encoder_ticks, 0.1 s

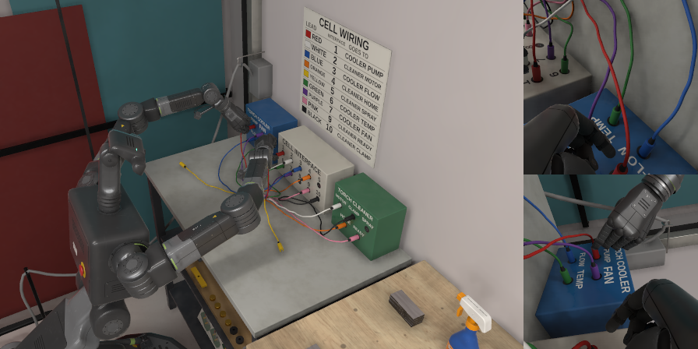R joints 116 2 -106 59 102 -13 -34, 712 160 132, 73 22 -65, 4 93 36, 19, tips 15 23 125, 15 71 125, 6 43 73, -10 40 63, -22 40 57. L joints 126 47 -109 61 110 -58 -97, 712 394 129, 68 40 -61, -12 89 44, 19, tips 15 -23 124, 15 -71 125, 6 -43 73, -10 -40 62, -22 -40 56. Torso joints 172. Base. Camera -131 -1243 1215, 40 70 -59, 87 -49 0
3372,2074,841,2714,3206,1896,1658,19,15,23,125,15,71,125,6,43,73,-10,40,63,-22,40,57,3480,2580,806,2742,3305,1391,945,19,15,-23,124,15,-71,125,6,-43,73,-10,-40,62,-22,-40,56,172,0,0,2048

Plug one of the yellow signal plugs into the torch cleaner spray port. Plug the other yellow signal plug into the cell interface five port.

3471,2063,698,2780,3056,1951,1974,18,15,24,125,15,71,126,6,44,73,-10,40,64,-22,40,59,3504,2603,787,2799,3270,1411,1019,19,15,-23,124,15,-71,125,6,-43,73,-10,-40,64,-22,-40,57,171,0,0,2048
